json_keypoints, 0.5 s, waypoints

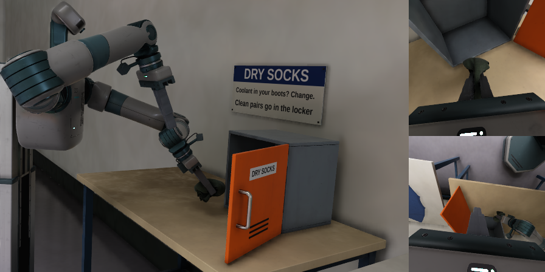R 475 -353 1182, 35 19 -92, -50 87 -1, 0. L 630 -10 905, 62 14 -77, 21 -98 -1, 15. Base. Camera 507 -1552 1308, 5 99 -13, 100 -5 6
{"right": {"points": [433.2, -375.8, 1292.4, 480.4, -361.3, 1182.5, 470.3, -344.0, 1182.3]}, "left": {"points": [555.6, -26.2, 996.9, 633.9, -26.7, 904.4, 626.7, 7.5, 904.6]}, "base": [0.0, 0.0, 0.000]}

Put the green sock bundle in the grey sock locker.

{"right": {"points": [433.0, -375.6, 1292.6, 480.2, -360.9, 1182.8, 470.2, -343.6, 1182.7]}, "left": {"points": [590.8, -95.8, 994.2, 668.0, -80.3, 902.5, 657.2, -53.6, 902.5]}}
